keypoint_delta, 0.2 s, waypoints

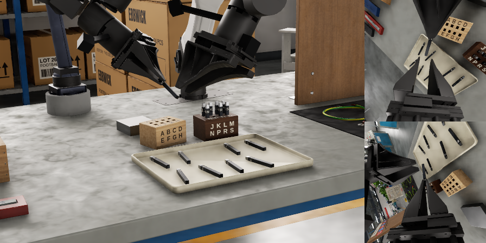R -48 201 1045, 74 60 -32, -63 77 -1, 5. L -1 205 1007, -47 86 -20, 57 47 67, 25. Camera 330, -1 26 97, 100 3 0

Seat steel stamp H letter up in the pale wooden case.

R501499500494506502500498503 L503502500500501496500500498
